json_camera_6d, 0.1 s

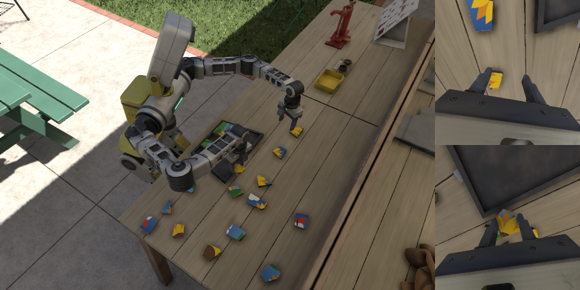R 82 90 1350, 1 63 77, 75 -51 41, 41. L 324 -102 1494, 0 63 77, -56 -64 52, 65. Base. Camera 1173, 0 -63 -78
{"right": {"position": [0.082, 0.090, 1.350], "rotation": [-0.660, -0.579, 0.479, 0.751, -0.513, 0.415], "gripper": 0.041}, "left": {"position": [0.324, -0.102, 1.494], "rotation": [-0.827, 0.436, -0.356, -0.563, -0.639, 0.525], "gripper": 0.065}, "base": [0.000, 0.000, 0.000]}

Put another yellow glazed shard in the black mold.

{"right": {"position": [0.065, 0.058, 1.376], "rotation": [-0.893, -0.344, 0.289, 0.449, -0.694, 0.563], "gripper": 0.033}, "left": {"position": [0.324, -0.102, 1.494], "rotation": [-0.827, 0.436, -0.356, -0.563, -0.638, 0.525], "gripper": 0.065}, "base": [0.000, 0.000, 0.000]}
